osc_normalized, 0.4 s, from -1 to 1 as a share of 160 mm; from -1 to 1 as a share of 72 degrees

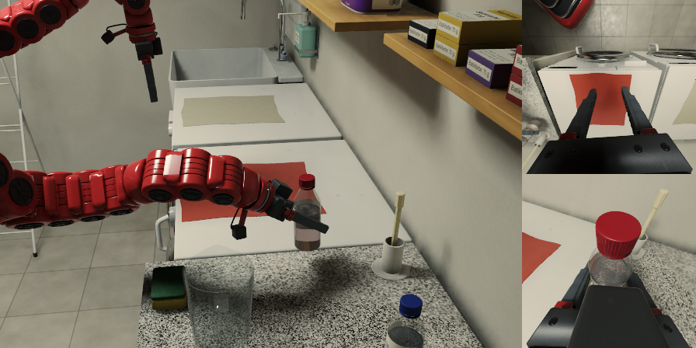R 616 -575 104, 72 -40 -57, -47 -88 2, 55. L 661 -56 261, 7 -5 -100, 64 77 1, 47. Camera -188 -1060 688, 70 55 -46, 61 -79 0

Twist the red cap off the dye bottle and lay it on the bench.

[0.118, 0.586, 0.134, -0.048, -0.020, 0.194, -0.13, -0.029, -0.120, 0.079, 0.027, -0.089, -0.568, -0.17]
